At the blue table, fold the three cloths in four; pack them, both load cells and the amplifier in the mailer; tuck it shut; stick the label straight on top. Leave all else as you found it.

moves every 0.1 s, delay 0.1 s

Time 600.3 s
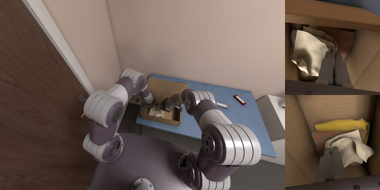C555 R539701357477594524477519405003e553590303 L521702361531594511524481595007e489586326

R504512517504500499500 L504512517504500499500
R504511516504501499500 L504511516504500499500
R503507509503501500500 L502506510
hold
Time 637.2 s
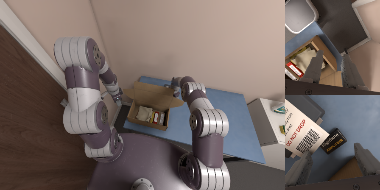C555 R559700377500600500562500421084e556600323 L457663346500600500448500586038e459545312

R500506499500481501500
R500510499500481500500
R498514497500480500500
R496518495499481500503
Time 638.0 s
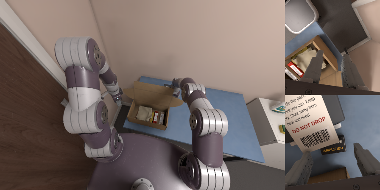C555 R559703381498600505590504456083e557602325 L457663347500600500448500586038e458545315

R499501504498500498497
R499502498
R500503496498500499500
R501502496 L501499498
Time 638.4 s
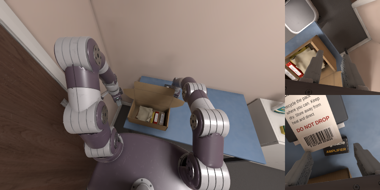C555 R560701380498600506590505456083e558601322 L457663346500600500448500586038e459545312

R501501497
hold
R501500497
R501498497498500499503
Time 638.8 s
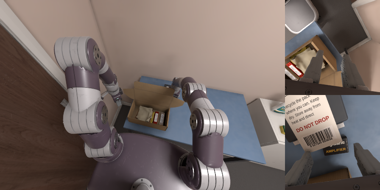C555 R560702380498600505590504456083e558601323 L457663346500600500448500586038e459545312

R501494496496500498500
R500490494495500497500
R496492488
R494497484498500499500
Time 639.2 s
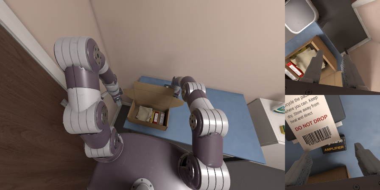C555 R560700379500600501590500456086e557600323 L457663346500600500448500586038e459545312

R496505489
R499512495
R501515499
R501514500
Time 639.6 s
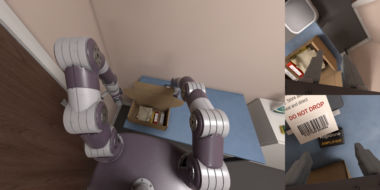C555 R558701375501600499590499456086e556600323 L457663346500600500448500586038e459545312

R501514498
R500513498
hold
hold
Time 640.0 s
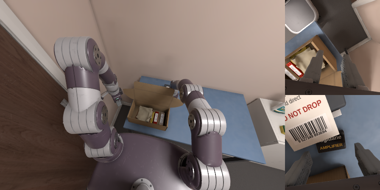C555 R558708375501600499590499456086e556605323 L457663346500600500448500586038e459545312

hold
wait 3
R501499498
hold
hold
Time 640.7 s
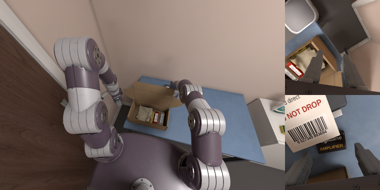C555 R558708375501600499590499456086e556605323 L457663346500600500448500586038e459545312

R500506499
R501512499
R501515500
R501514500501500500497
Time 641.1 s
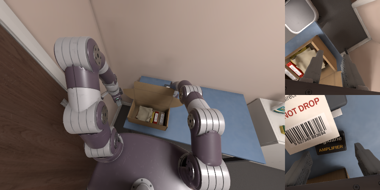C555 R558711375501600499590499456086e556607324 L457663346500600500448500586038e459545312

R500514499
R500513499
R500508499
hold
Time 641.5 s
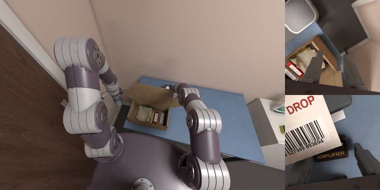C555 R558717375501600499590499456083e556613324 L457663346500600500448500586038e459545312

R500499500
hold
R500499499500500500496
hold
R500499499500500500496
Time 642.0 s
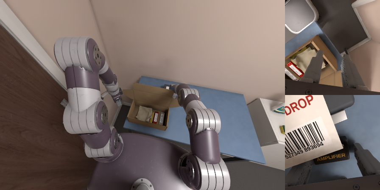C555 R558718375501600499590499456079e556613324 L457663346500600500448500586038e459545312

hold
R500499499500500500496
hold
R500499499500500500496
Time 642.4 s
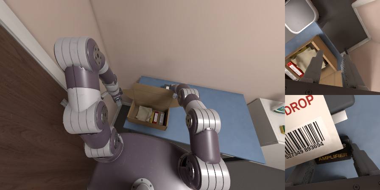C555 R558718375501600499590499456071e556614324 L457663346500600500448500586038e459545312

hold
R500499499500500500496
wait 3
R513491497
R526483494
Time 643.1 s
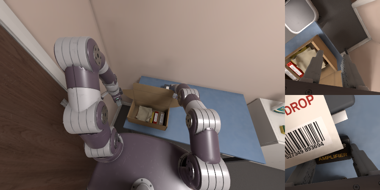C555 R558718375501600499590499456069e556614324 L457663346500600500448500586038e459545312

R536483491
R541488489
R543489490500503500500
R542488492500506500500
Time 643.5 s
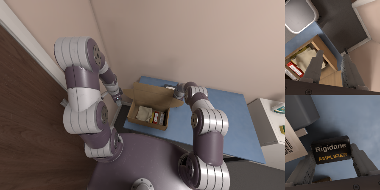C555 R572712372501600499590499456069e564607323 L457663346500600500448500586038e459545312

R540487493500510499500
R538485493500512499500
R530486491500515499500
R522487490500518500500
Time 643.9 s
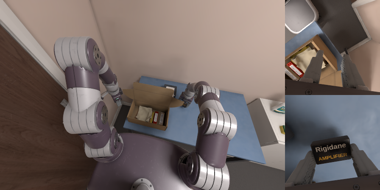C555 R589707369501600499583499445069e574603320 L457663346500600500448500586038e459545312

R518487490500519500500
R517487489500519499500
R516488489500519499500
R516488489500519500500
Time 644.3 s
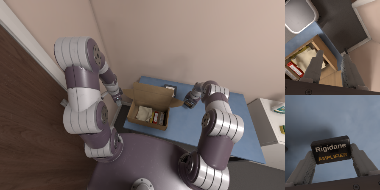C555 R597702365501600500566499425069e578599317 L457663346500600500448500586038e459545312

R514487487500519500500
R510487483499519500500
R504487477499519499500
R499487473500519499500
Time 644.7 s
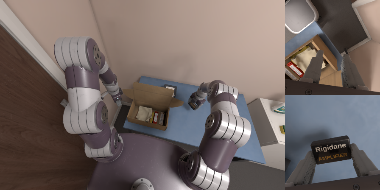C555 R603698361501600500546500411069e582593314 L457663346500600500448500586038e459545312

R496486471500519500500
R495486470500519500500
R495487470499519500500
R494487470499519500500
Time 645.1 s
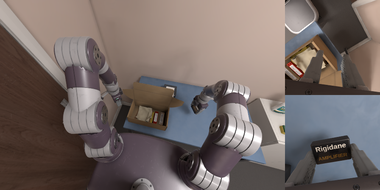C555 R602692349501600500516500401069e581583307 L457663346500600500448500586038e459545312

R484488472499517500500
R473489474500514500500e484482484
R466490476500512500500e479483486
R463491478499511500500e479484488
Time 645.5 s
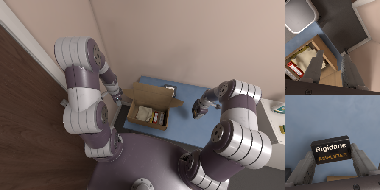C555 R596687337501600500491500400069e577574301 L457663346500600500448500586038e458545312

R461491481499509500500e478486490
R460494486500507501500
R458496495500504501500
R457498503
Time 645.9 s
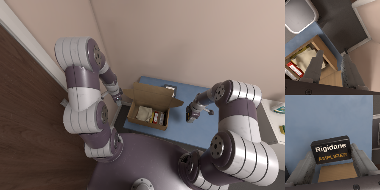C555 R581685330502600500477500403069e568568296 L457663346500600500448500586038e459545312

R456499507
R456499508
R455499508
R456500508
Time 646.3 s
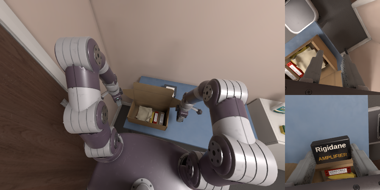C555 R563684332502600499476499403069e558567297 L457663346500600500448500586038e459545312

R457504509
R458509510
R458512511
R461515511
